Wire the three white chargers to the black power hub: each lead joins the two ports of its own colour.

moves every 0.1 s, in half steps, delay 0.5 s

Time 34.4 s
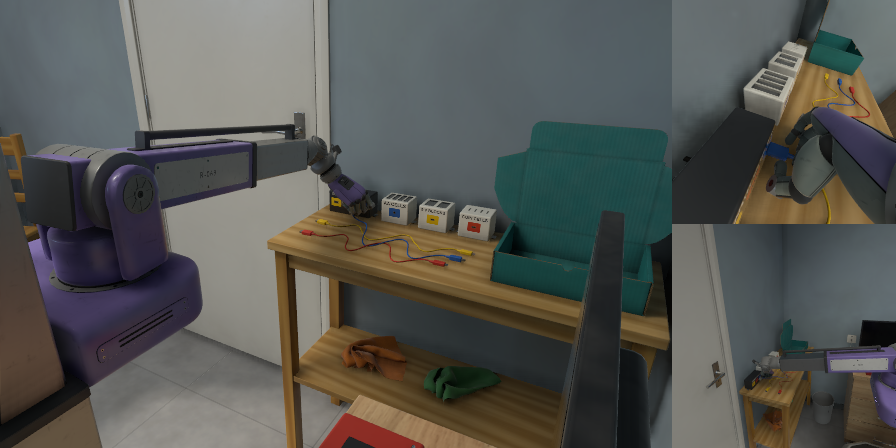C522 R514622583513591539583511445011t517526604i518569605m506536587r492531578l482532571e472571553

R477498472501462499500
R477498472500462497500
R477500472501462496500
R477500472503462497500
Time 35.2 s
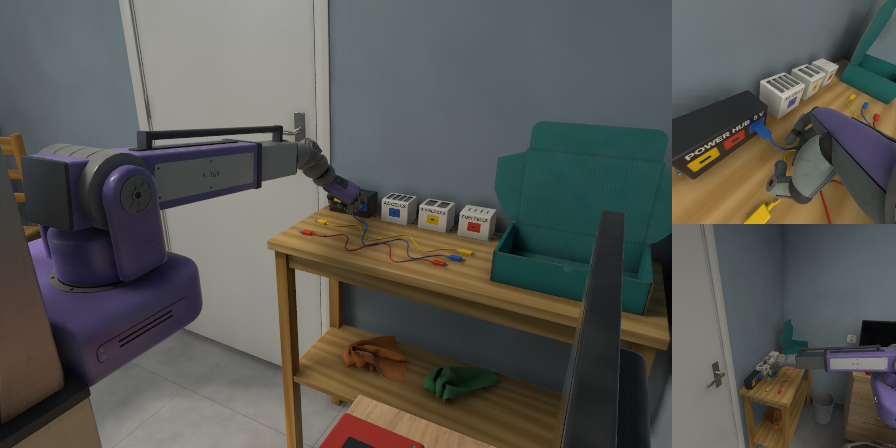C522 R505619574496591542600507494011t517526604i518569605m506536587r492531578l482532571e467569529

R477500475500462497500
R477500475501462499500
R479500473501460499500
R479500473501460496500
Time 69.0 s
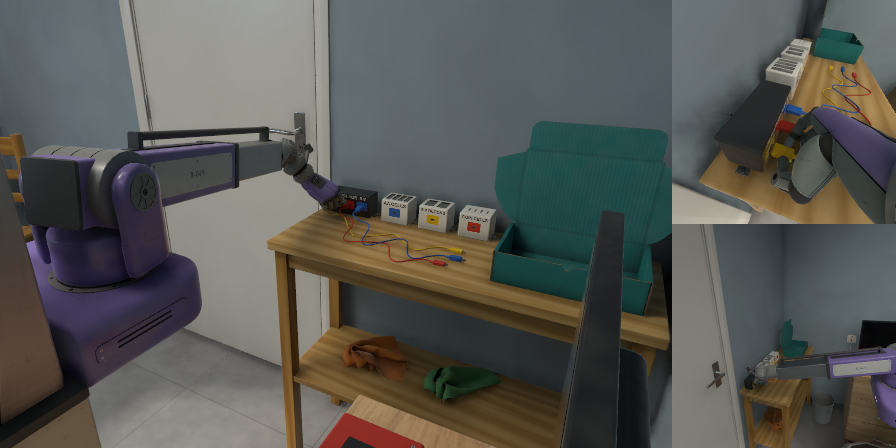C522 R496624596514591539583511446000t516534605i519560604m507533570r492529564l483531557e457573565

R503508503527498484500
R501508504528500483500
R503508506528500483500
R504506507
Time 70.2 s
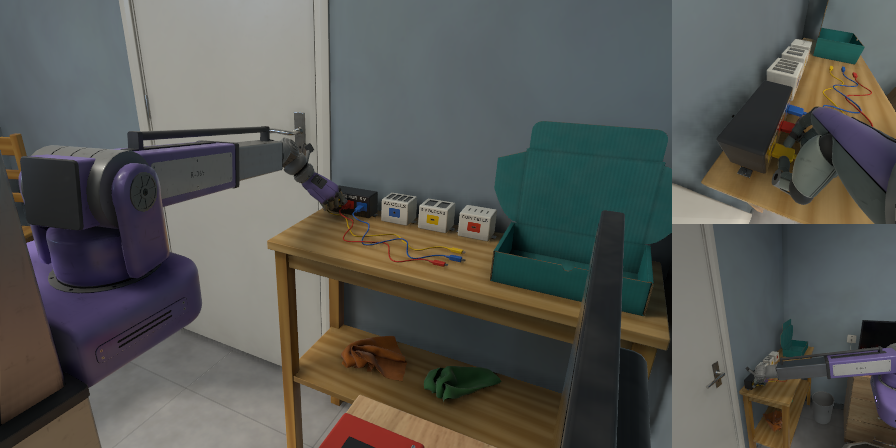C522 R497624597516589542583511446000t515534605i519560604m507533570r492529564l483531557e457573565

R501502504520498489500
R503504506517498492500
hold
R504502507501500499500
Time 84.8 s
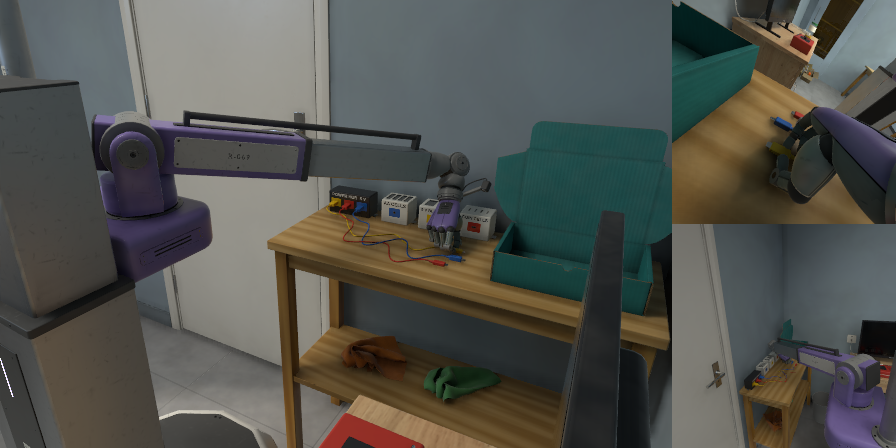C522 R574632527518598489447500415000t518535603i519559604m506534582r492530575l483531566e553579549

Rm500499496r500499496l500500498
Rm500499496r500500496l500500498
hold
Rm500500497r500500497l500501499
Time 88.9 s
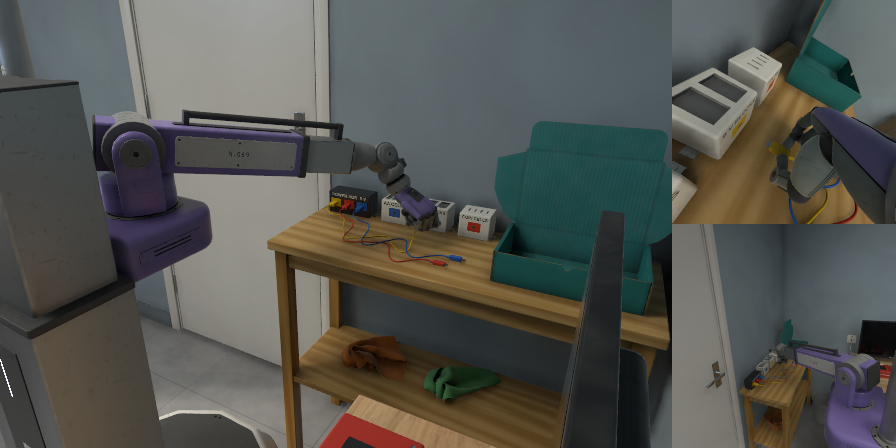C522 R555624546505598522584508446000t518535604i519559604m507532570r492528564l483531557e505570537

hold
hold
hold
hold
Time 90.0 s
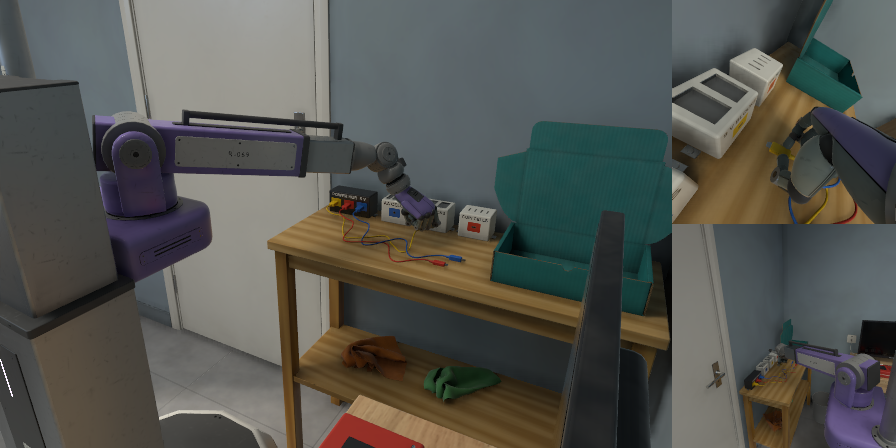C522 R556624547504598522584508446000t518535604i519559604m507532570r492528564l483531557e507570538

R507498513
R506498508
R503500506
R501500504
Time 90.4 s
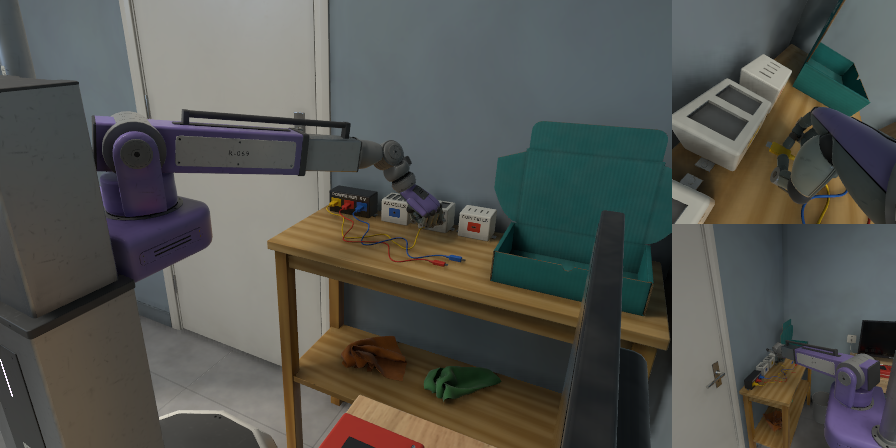C522 R560624552504598521584508446000t518535604i519559604m507532570r492528564l483531557e511570543

R501498504
R501498504
hold
R501498501
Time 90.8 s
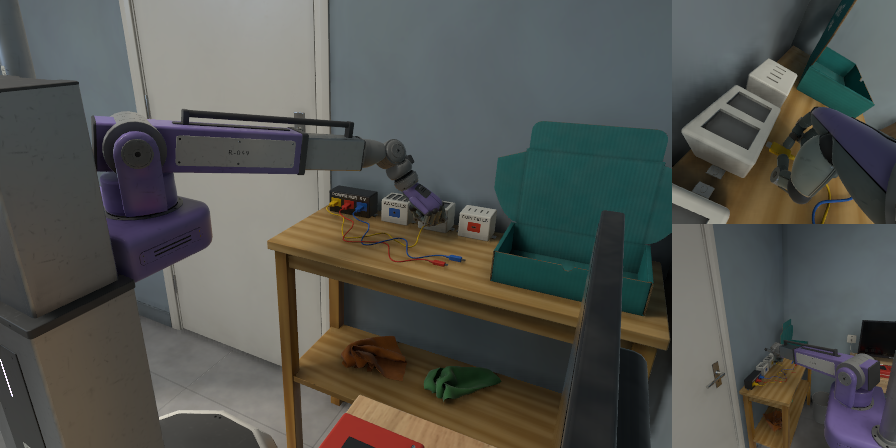C522 R562624555505597522583508445000t518535604i519559604m507532570r492528564l483531557e512570545

hold
hold
hold
R500500503t502510494i503488493m500500502r499501500l501500502
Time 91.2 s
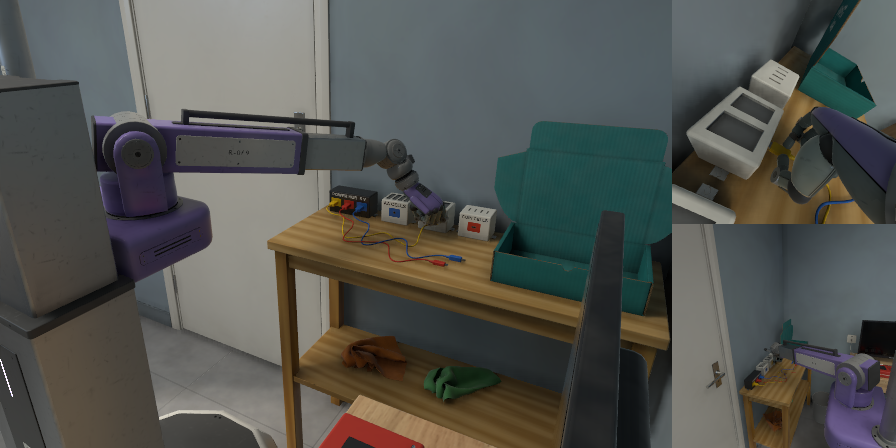C522 R562624555505597522583508446000t517536604i519559604m507532570r492528564l483531557e512570545

R501500507499502501500t502518488i504481487l501500503
R501500507500502503500t503521485i505479483m500500501l501500502
R503500506501502501500t504522484i505479483r500500498l501500500
R501500507501504501500m500500499
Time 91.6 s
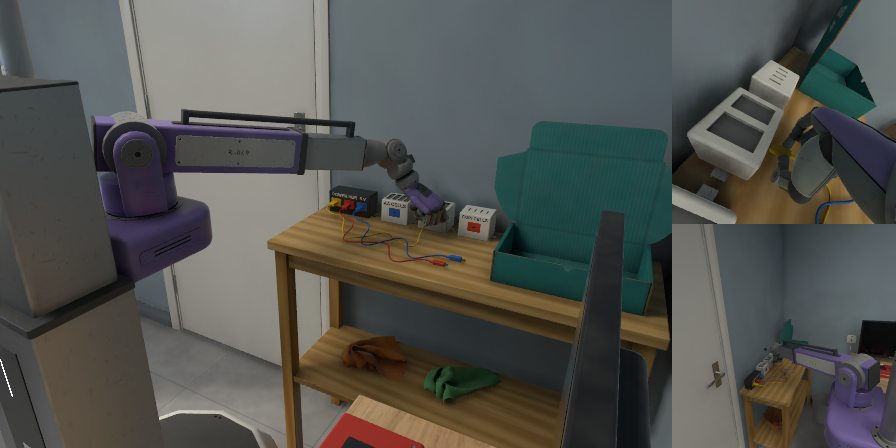C522 R562624555505597522583508446000t517536604i519559604m507532570r492528564l483531557e513570545

R501500507501504501500t504522484
R503500508500502503500m500500499
R506500508
R504500510
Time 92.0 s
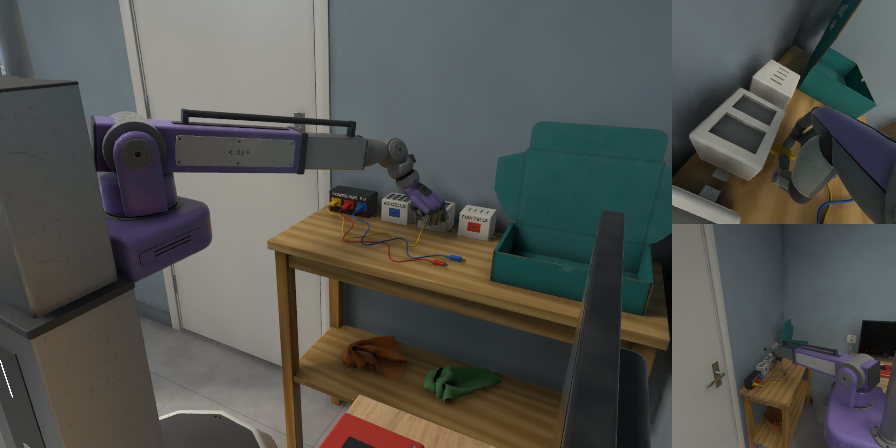C522 R563624556504597522583509444000t516536604i519558604m507532571r492529565l483531558e513570546

hold
R503500508
R504500510
hold
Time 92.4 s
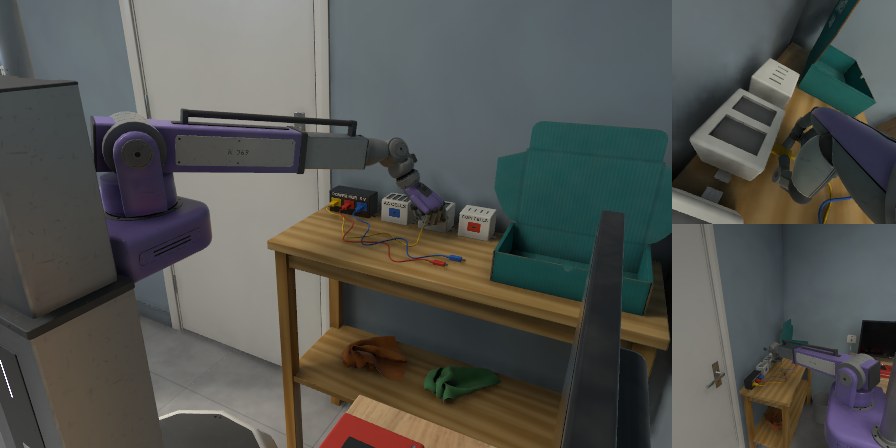C522 R563624557504597523581510443000t516536604i519559604m507532570r492529565l483531557e514570547

R504502510
Rt506522483m500500499
R504502510
hold
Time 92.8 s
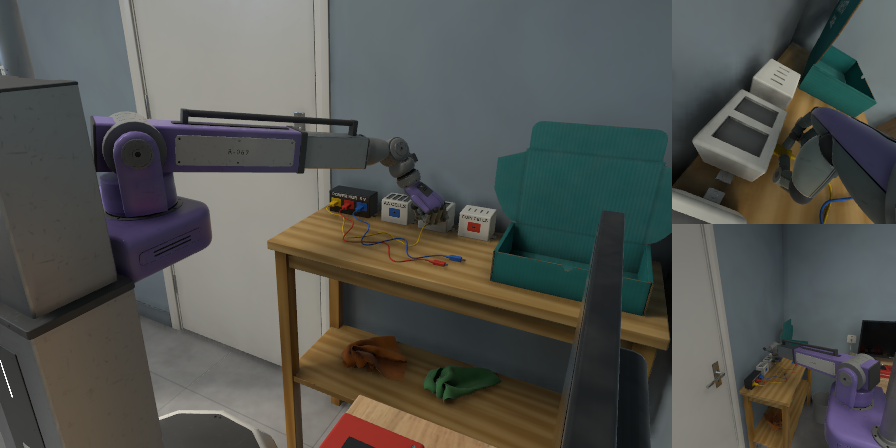C522 R563624557504597523581510443000t515536604i519559604m507532570r492529565l483531557e515570547

hold
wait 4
R501502504t503512492i502488493r500500499
Rt500499500i500499500r500500501l500500501
R501502504i499501500r499500500l499500500
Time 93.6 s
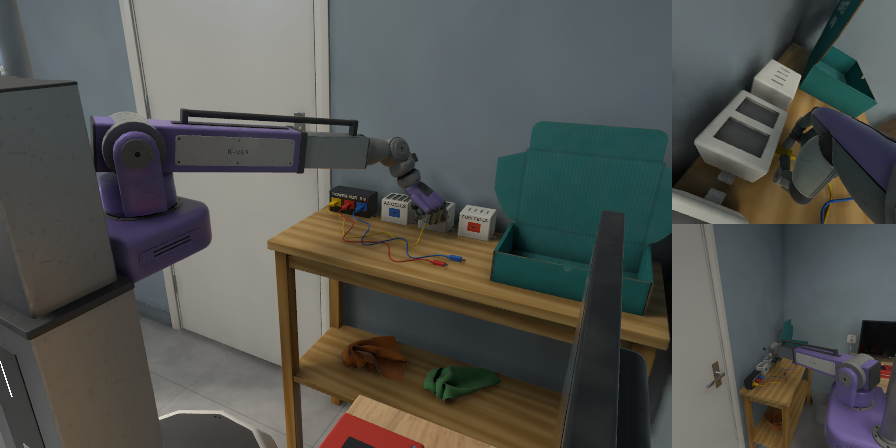C522 R563624557504597523581510443000t515537604i519559604m507532570r492529565l483531557e515570548

R500502500r500500499l501500500
Rt500499500i499500500r500500499l501500500
R499500499t500498500i499500500l501500500
Rt500494501i498504500m500500501r500500501l500500501
R497498497t501491501i498507500m500501508r499501505l500500502
R497498494t502495500i498507501m500501511r499501506l500500508
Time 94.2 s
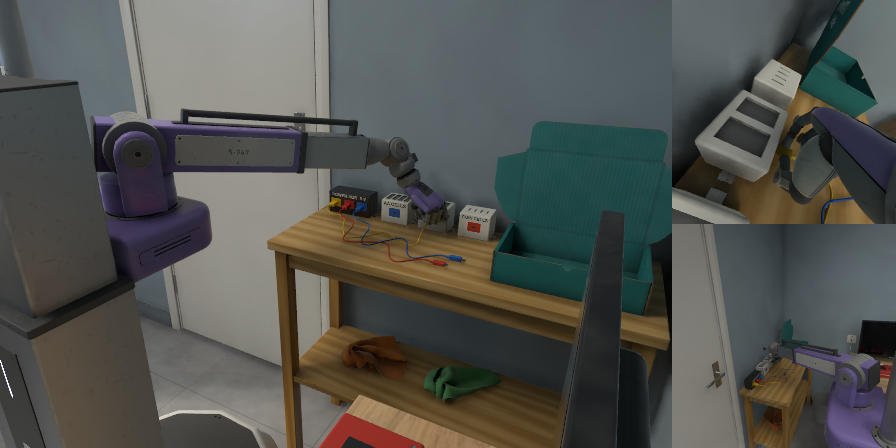C522 R563624557504597523581510443000t515535604i519561604m507532570r492529565l482531557e514570548

R496498493i499503500m500501506l500500508
R496500493m500500506r500501503l500501509
Rt501501499i500499500m500501505r500501503
Ri500499500r500501503l500501505
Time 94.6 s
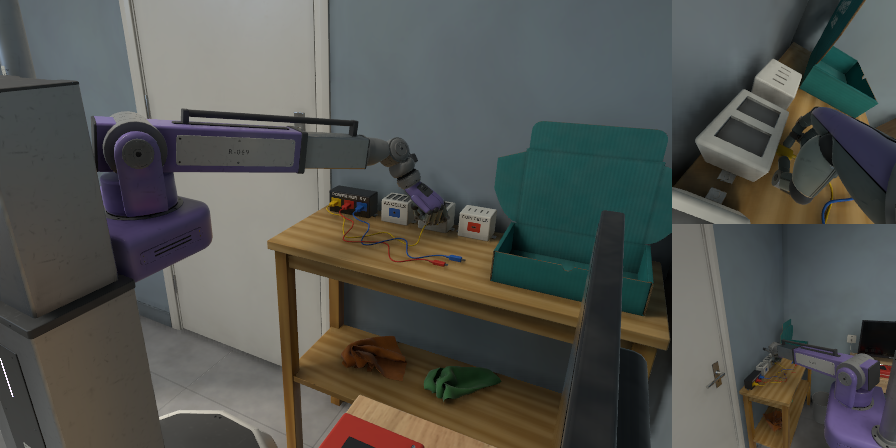C522 R563624557503597522581510443004t515530605i518565605m507533572r492529566l483531558e514570547

R499498499m499501503r500501503l500501502
Rm499501503r500501503l500501502
Rm500501502l500501502
Rl500501502
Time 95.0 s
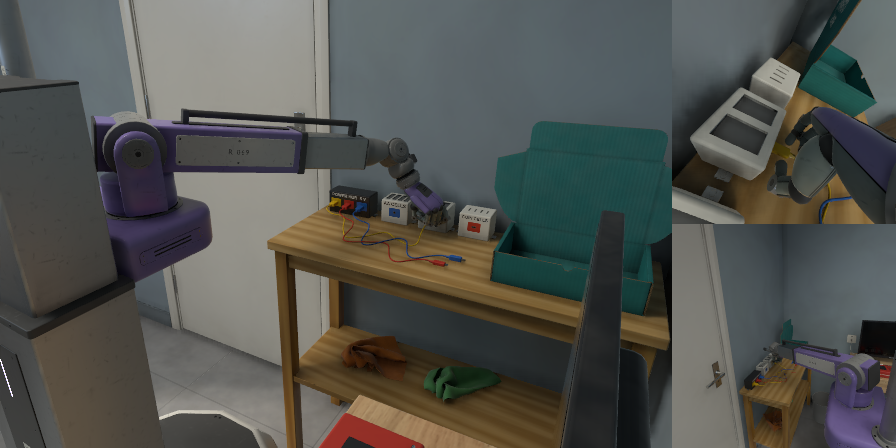C522 R562624556504597522581510443008t517528604i517568605m507533580r492530573l482531566e514570546

Rm500502501
hold
Rm500501501
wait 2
R500486494t500501500i500499500
R499474490500504500500t501504499i501495498m500500499r500499498l501500499
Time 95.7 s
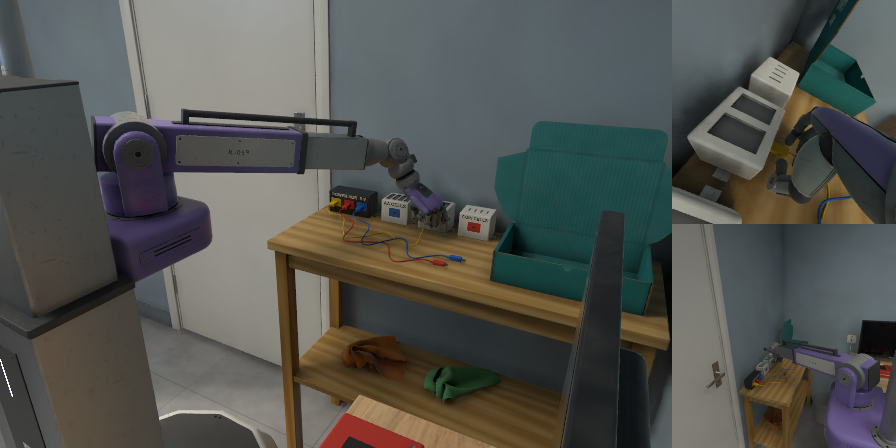C522 R562624556504597522581510443008t517529604i518567605m506536586r492532578l482532570e514570546

R500474483500516500500t500501500i500499500m500500501r500499500l500500501
R500480477499526499500t500505499i501495498m500499498r500499498l501500499
R500486472499534499500t500499501i500501501m500500501r500500501l500500501
R499490470496536499500
R500496469496538499500t500497501
R500498469497538500500
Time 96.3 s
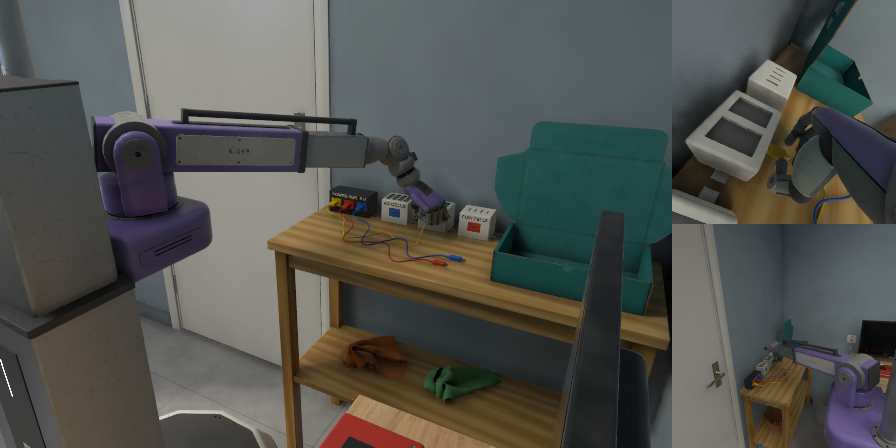C522 R562621555504597522580510441005t518531603i518565604m507536586r492531578l482532570e514567546

R500500466497540500500r500500499
R500500469496538499500
R500502469496538499500
R500502469497538500500
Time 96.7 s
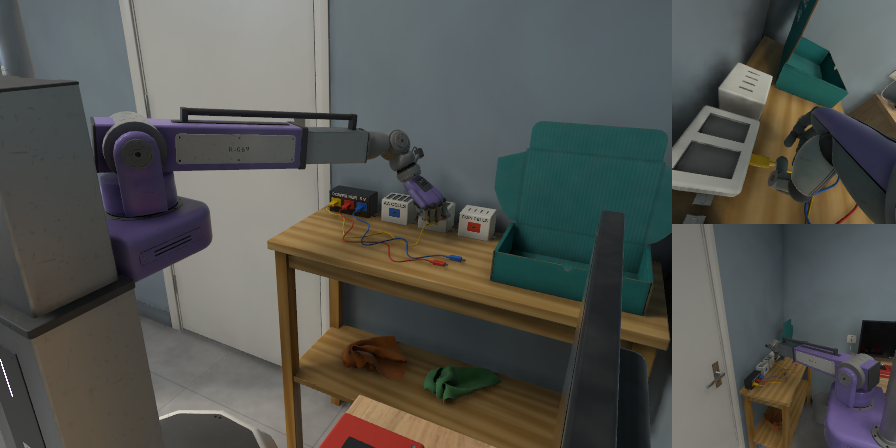C522 R563619549510598519564508423005t518531604i518565605m507536587r492531578l482532570e515565547

R501502467497538500500
R501502467496538499500
R501502467496538499500
R500502469499538499500
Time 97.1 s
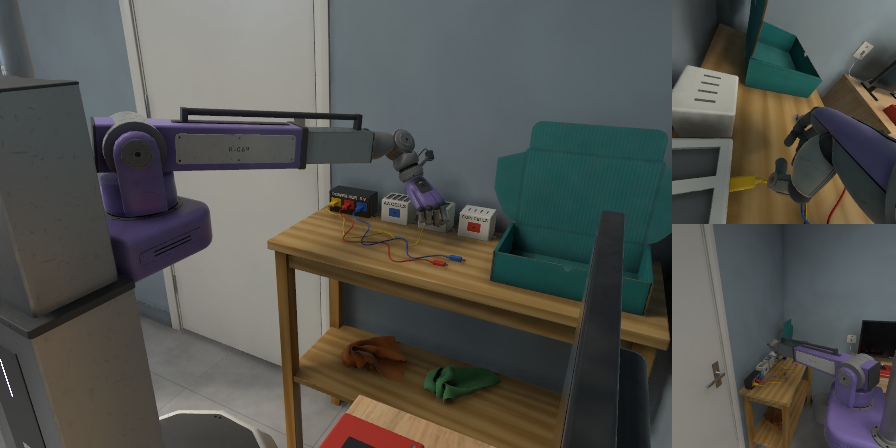C522 R563619541516598513537506407006t518530604i518565605m507536587r492531578l482532570e519566548

R500502469499538499500
R500502469497538500500
R500502469497538500500
R501502467497538500500
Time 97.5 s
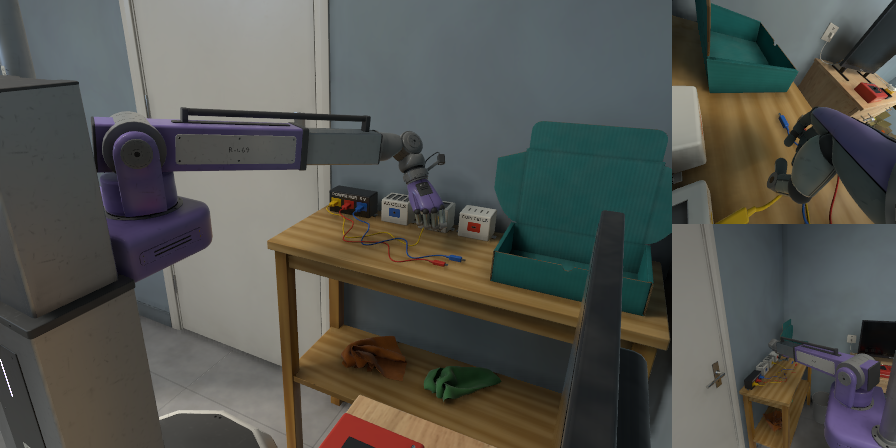C522 R563620535519598507513504401006t518530604i518565605m507536587r492531578l482532570e525567548

R501500467497538500500
R501500470497538500500
R501502470497534500500
R501502473497528500500
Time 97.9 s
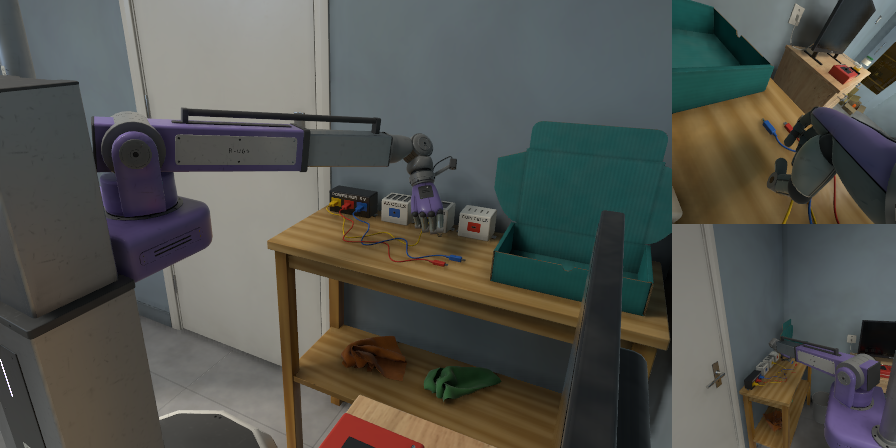C522 R563620528521598500486503401006t518530604i518565605m507536587r492531578l482532570e532568546

R500500483499516499500
R499498493499506499500
hold
hold
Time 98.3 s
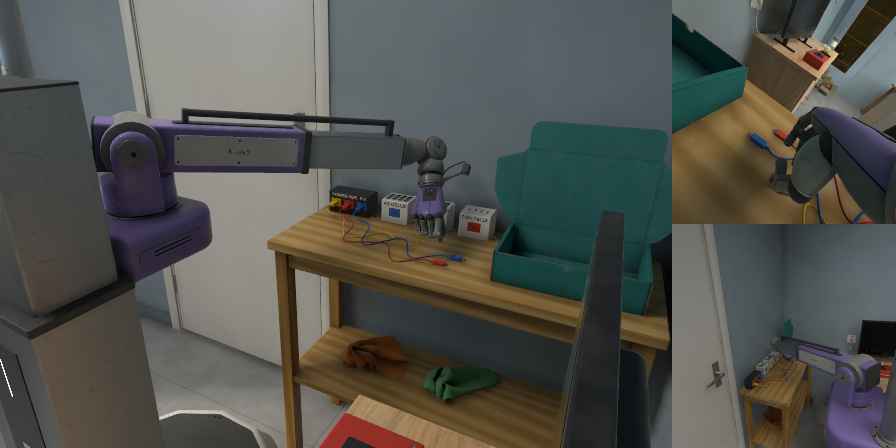C522 R564621522520598492459501409006t518530604i518565605m507536587r492531578l482532570e540569543

hold
hold
hold
hold
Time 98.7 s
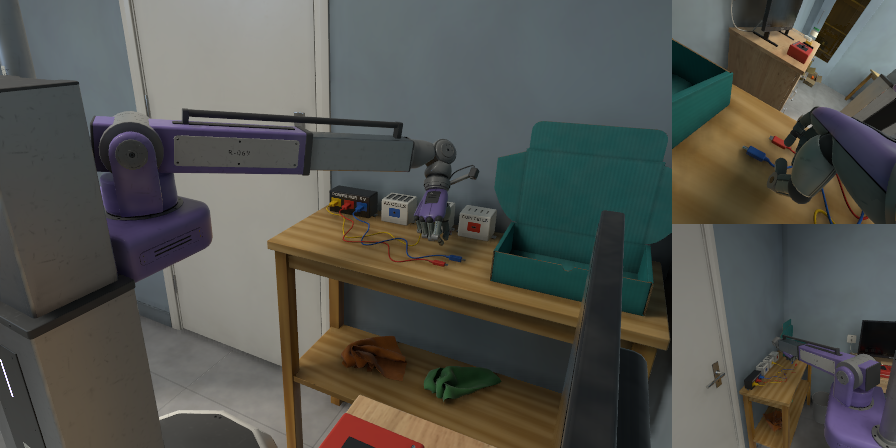C522 R564621519520597489450500413006t518530604i518565605m507536587r492531578l482532570e541570541

R508510494
R520522489
R523526486501498501500
R520522489
R514522491500498500500
R508524494
R504524496
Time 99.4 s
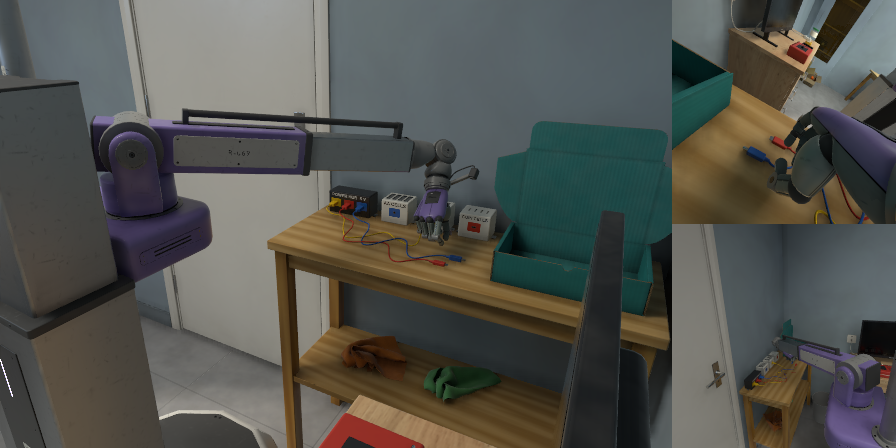C522 R565623518520597489450500413006t518530604i518565605m507536587r492531578l482532570e544572540

R501520499500498500500
R500510500
hold
hold
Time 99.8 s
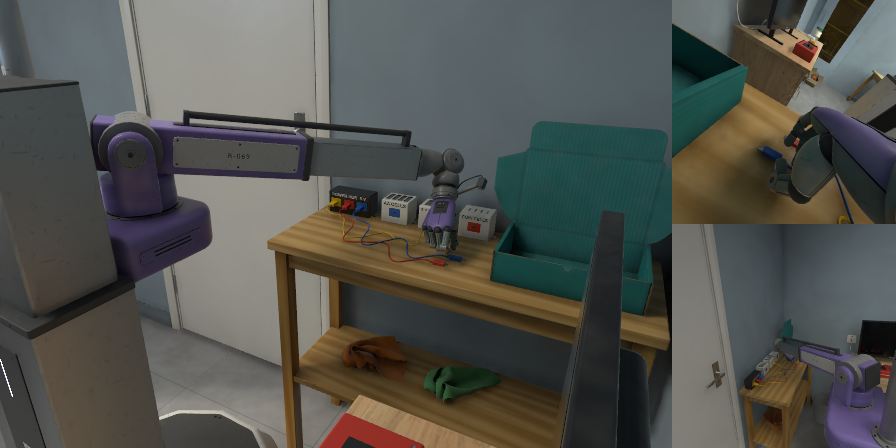C522 R569628516519598489451500413006t518530604i518565605m507536587r492531578l482532570e547577539

Rt500504500i500497500
Rt500505500i500495500
hold
Ri501495499
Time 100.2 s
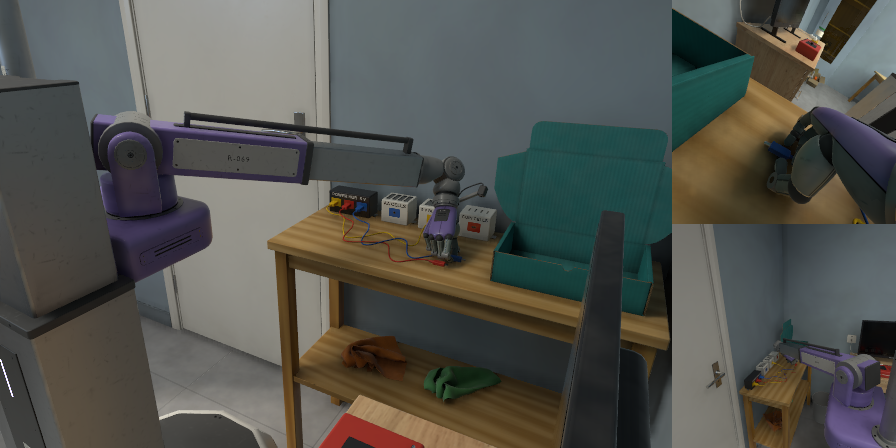C522 R570632516519598489452500412006t518530604i518565605m507536587r492531578l482532570e547579539

Rt500502500i501495499
Ri501495499
Rt500500499i500498499
Rt500503498i501496497m500499497r500499496l501500498
Rt500506496i501494495m500498496l502499496
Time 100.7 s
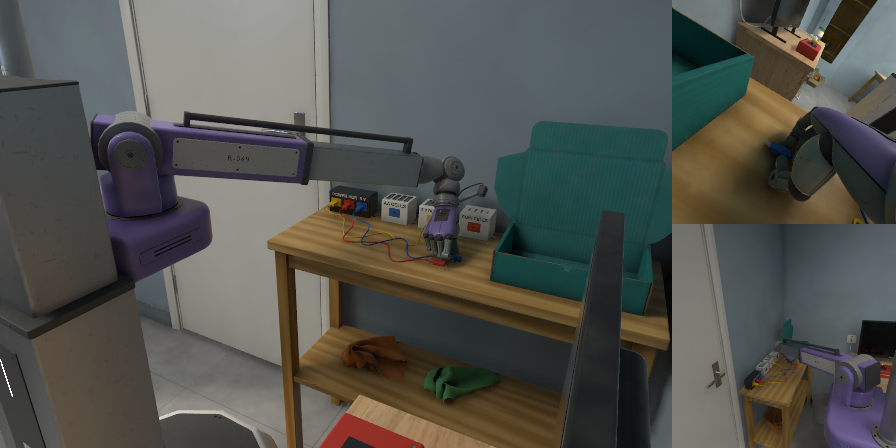C522 R570632516519598490452500412000t518534604i519560605m507536587r492531578l482532570e547579539

Rm500498496r500499496
Rt500508496i501492495m500498496r500499496l502499496
Rt500505498i501494497m500498496r500499496l501499496
R499500499t500502499i501496499m500498496r500499496l501499496
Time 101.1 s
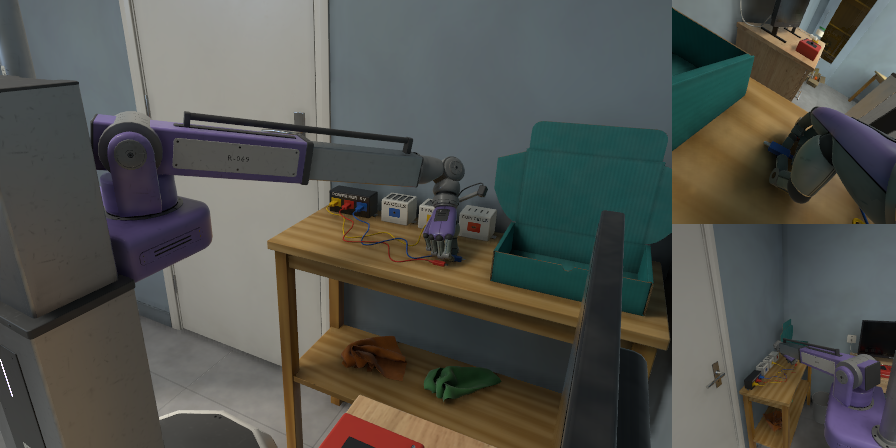C522 R570632516519598490452500412000t518534604i519558604m507536587r492531578l482532570e547579539

Rm500499496r500499496l501500497
Ri501495498m500499496r500499496l501500498
Rt500503498i501494497r500499496l501501498
Ri501493496m500500497r500499496l500500498
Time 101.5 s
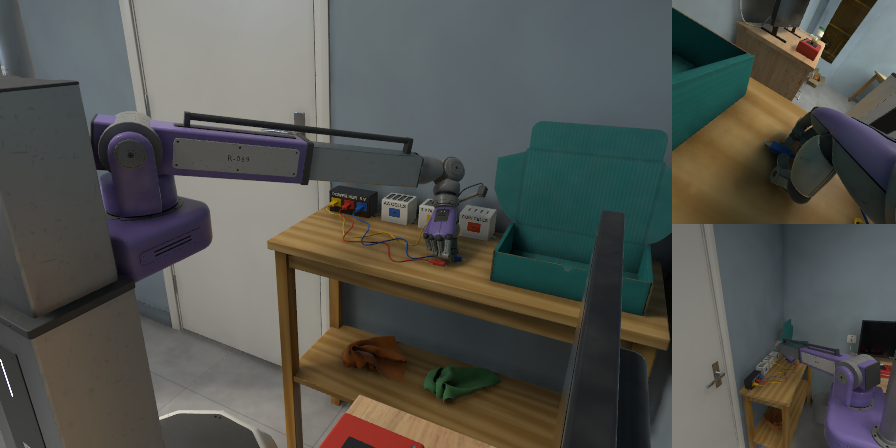C522 R570632516519598490452500412000t518536603i519558603m507534582r492530573l483531565e547579539

Rt500504497i501492496m500500497r500500496l500500498
Rt500505497i501492495m500500497l500500498
Rt501506496i502491495m500500497r500500497
Rt501507496m500500497r500500497
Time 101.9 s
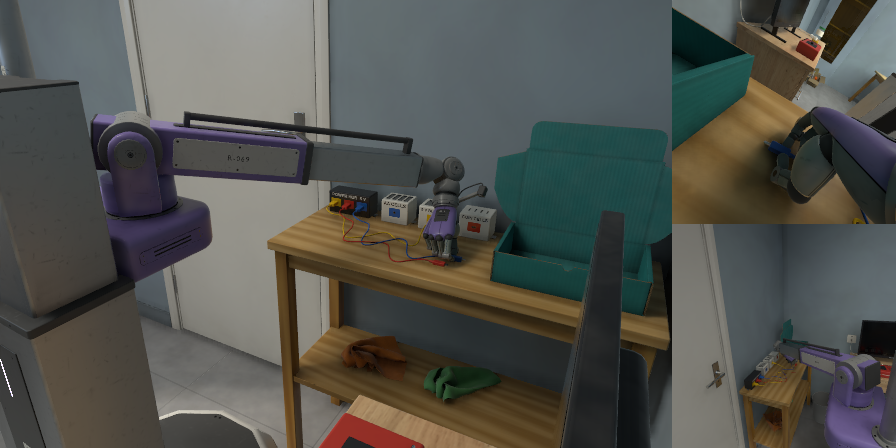C522 R570632516519598490452500412000t518536604i519559604m507532576r492529569l484530560e547579539

hold
Rm500501498
R500498500
R499488499
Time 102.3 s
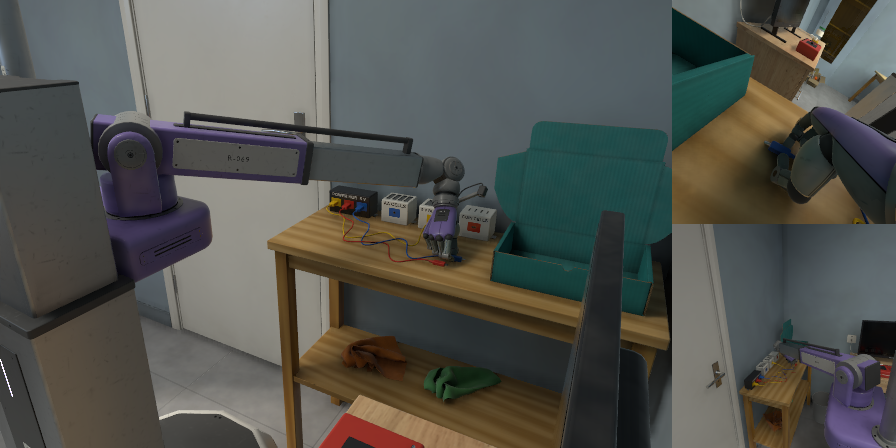C522 R570632516519598490452500412000t518536604i519558604m507532572r492528565l483531557e547579539

R499478499500496500500t500505497i500492496
R499464499500486500500t500503498i500495497
R500456500500478500500t500502498m500500501r499501499
R496458501501476499500i501495497m500500502l501500502
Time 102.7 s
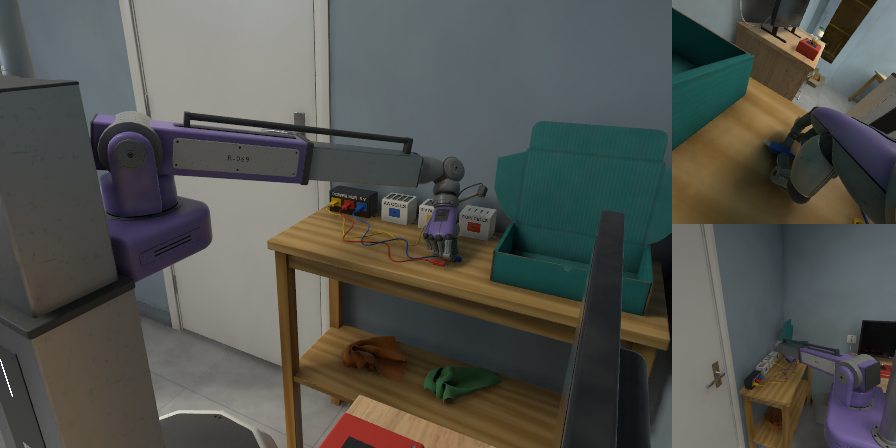C522 R570632516519598490452500412000t518536604i520558604m507533570r492528564l483531557e547579539

R492466506501476499500m500500503r499501500
R482472516501476501500l501500503
R473480524501472501500
R466488531501468499500
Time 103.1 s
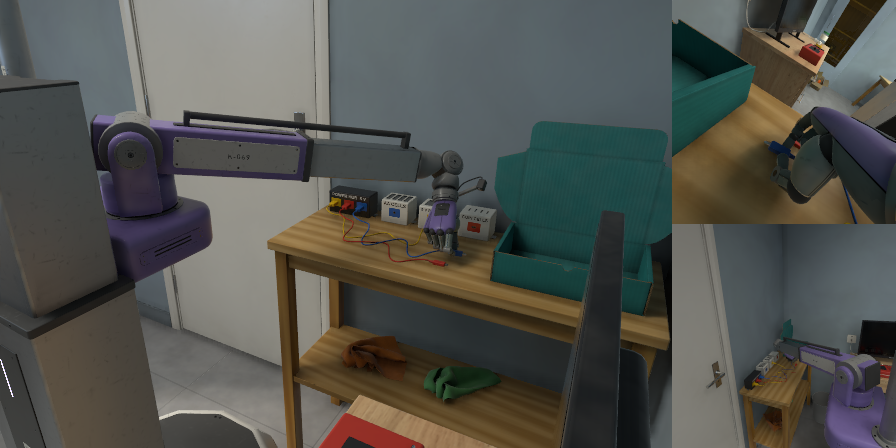C522 R570625516520598491460500408000t518536604i519558604m507533570r492529564l483531557e544573538

R461494537501464499500
R458496543503464500500
R458498540503464500500
R458500540503462500500m500500501r500500499
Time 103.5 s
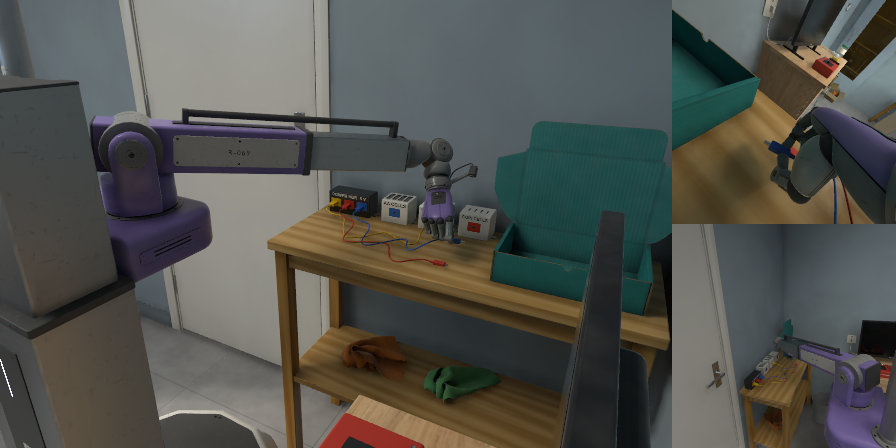C522 R567620519521598496477501403000t518536604i519559604m507533573r492529566l483531559e536568540

R458500540501462501500
R458498543501462501500
R459498541503462500500
R461498540504462501500
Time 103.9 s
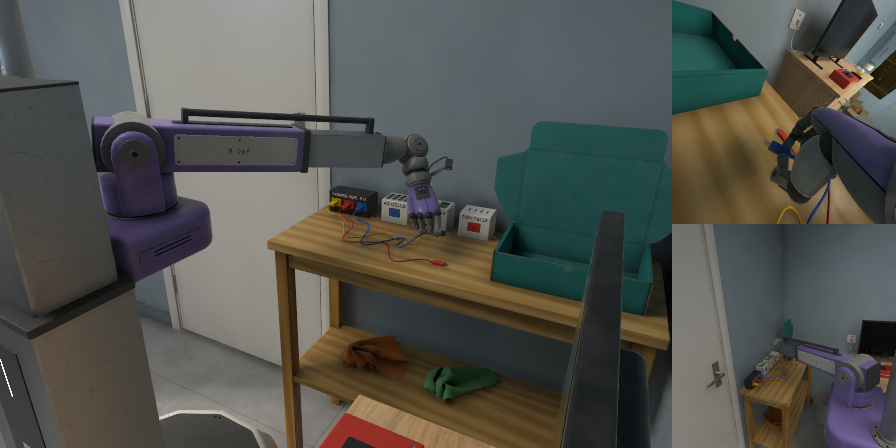C522 R558619527521598503503502400000t518536604i519559604m507533573r492529566l483531559e521567543

R459498538504462501500
R458498540503462500500
R458500540503462500500
R459500541503462500500
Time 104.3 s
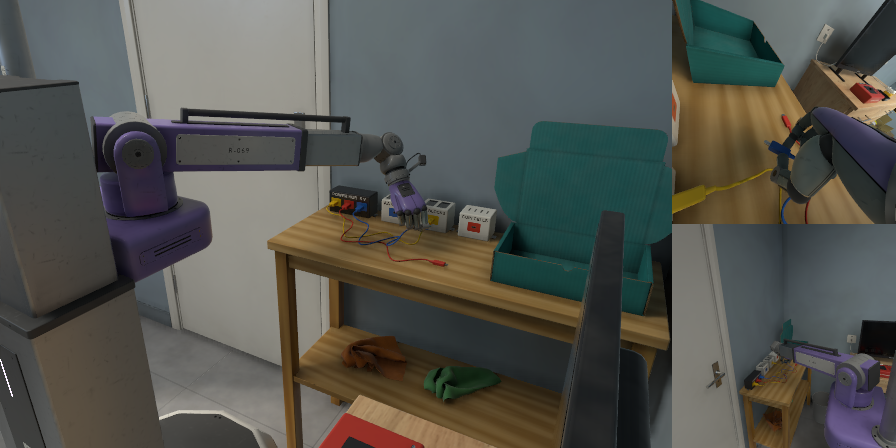C522 R550619536519598509530503405000t518536604i519559604m507533574r492529566l483530559e507567545

R461500540503464500500
R463502540503466500500
R469506537501468501500
R476514533501470501500
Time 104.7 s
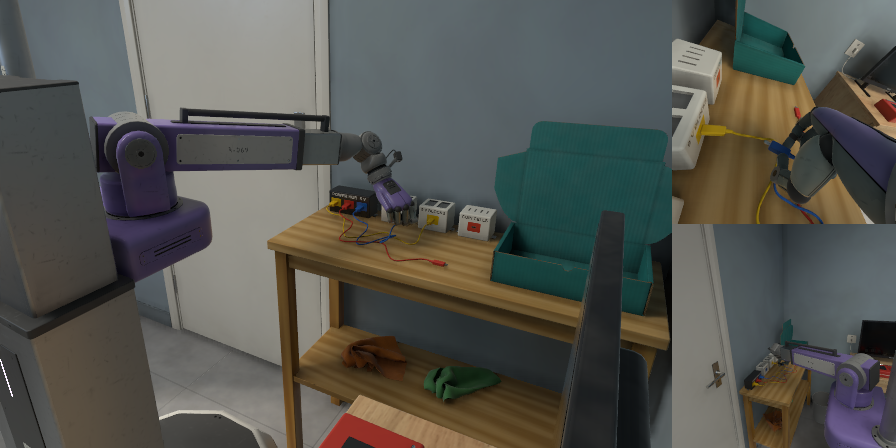C522 R541619545515598516556505417000t518536604i519559604m507533574r492529566l483530559e494566545

R483518528503474500500
R492520520504480501500
R499518513501486501500
R501512504500492500500
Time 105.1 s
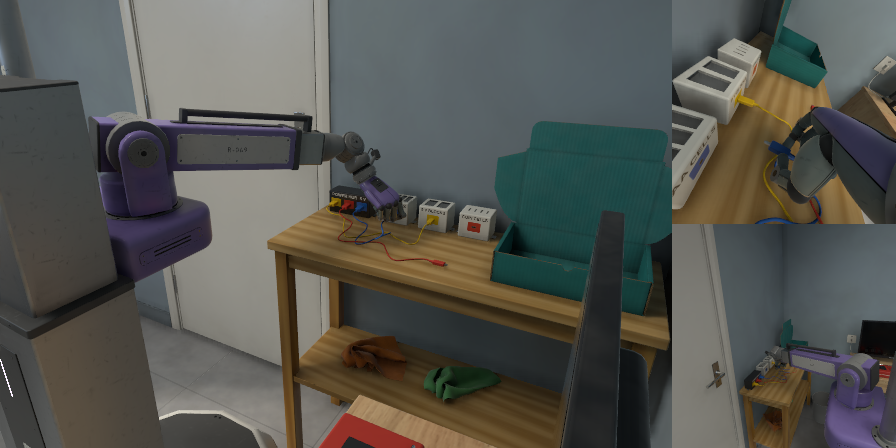C522 R533620554510598520574506433000t518536604i519559604m507533574r492529566l483530559e485566545

hold
hold
hold
hold
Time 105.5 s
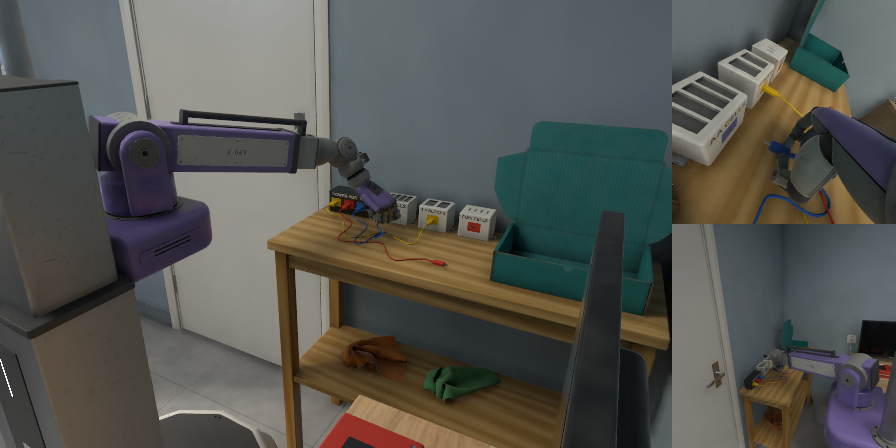C522 R531625559506597522584507446000t518536604i519559604m507533574r492529566l483530559e483570545

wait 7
R507498513
R516498527503498500500
R518498535
R518496532
R516496527
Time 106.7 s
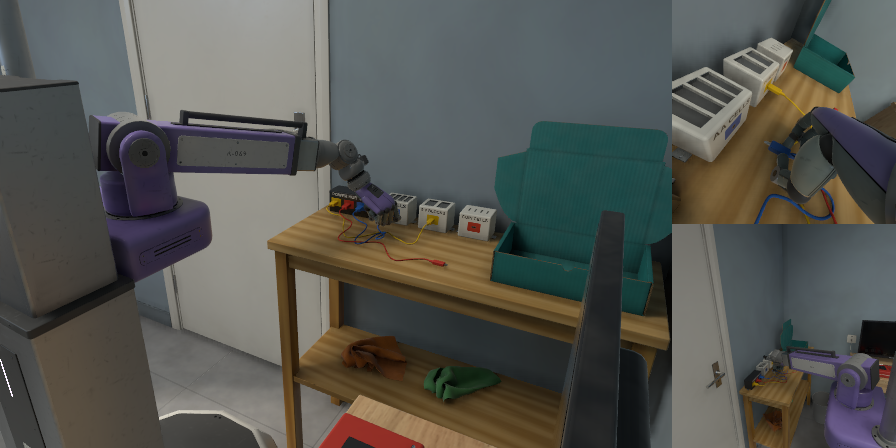C522 R531625559506597522584507447000t518536604i519559604m507533574r492529566l483530559e483570545

R511498520
R507498513501498499500
R504498507
R501498504
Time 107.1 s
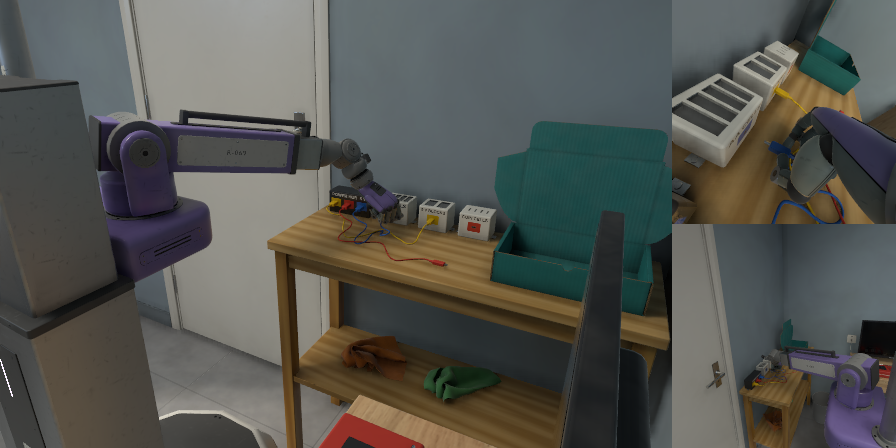C522 R534625564506597523585508448000t518536604i519559604m507533574r492529566l483530559e486570550

R501498504
R503498503
R503500503
hold
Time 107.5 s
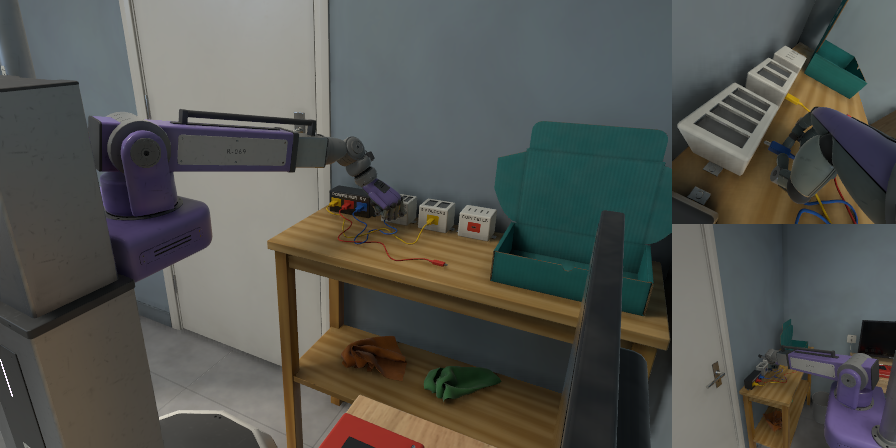C522 R537624568506597524585508448000t518536604i519559604m507533574r492529566l483530559e488570553

hold
Rt501503498i501494497m500500499r500500498l501501500
Rt501504497i501493496m500500498r500500497
Rt501505497i502492496m500500497l500500499
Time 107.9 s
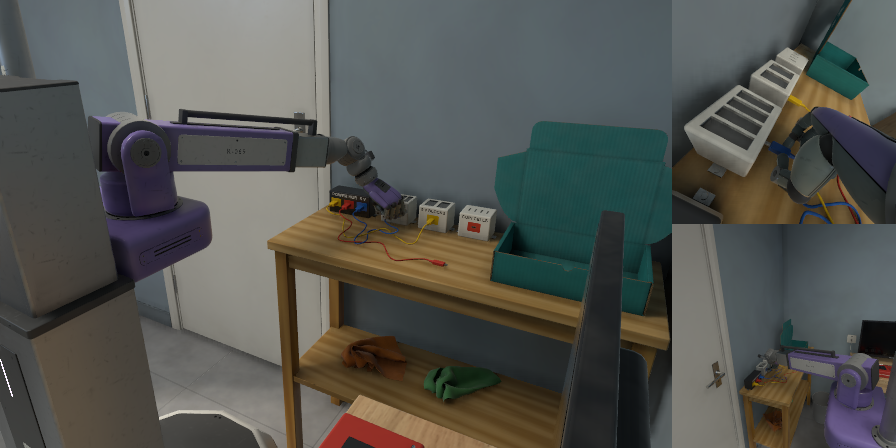C522 R537624569506597524585507448000t518536604i519559604m507533574r492529566l483530559e489570554

R501498501t502511493i503487492m500500499r499500498l500500501
R501498504500502503500t503518488i505481486m500500501r499500499
R501500507500504503500t503521485i505479483m500500501l501500501
R501500507501504501500t503523484i505479483m500500499r500500498l501500500
R503500506501502501500
R503500506501502501500l501500499
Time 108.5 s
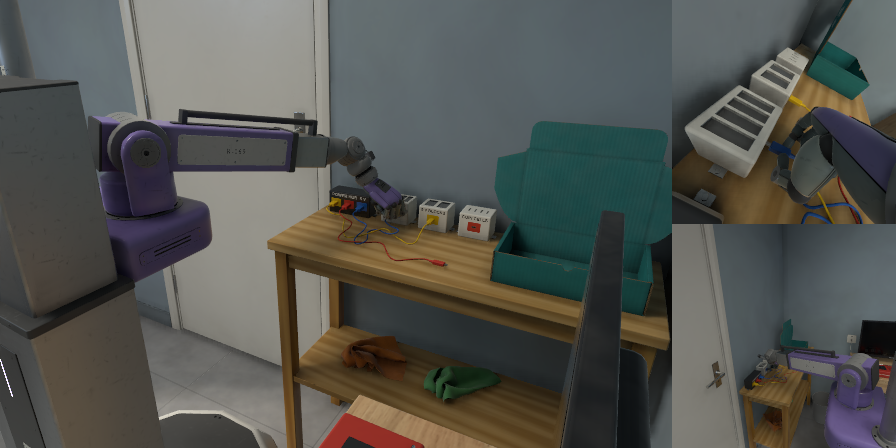C522 R537625569506597524585508448000t518536604i519558604m507533571r492529565l483531558e489570554

R504500507t504522483m500500499
R503500508
R503500508499500501500
R503500508
